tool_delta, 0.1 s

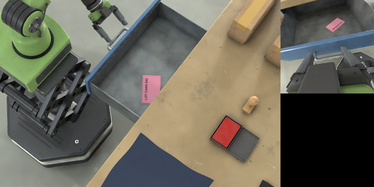R -59 1442 872, 61 64 -48, -61 0 -79, 94. Camera 2208, 3 92 38, 100 -3 0

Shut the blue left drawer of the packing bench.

R492500509502499498500
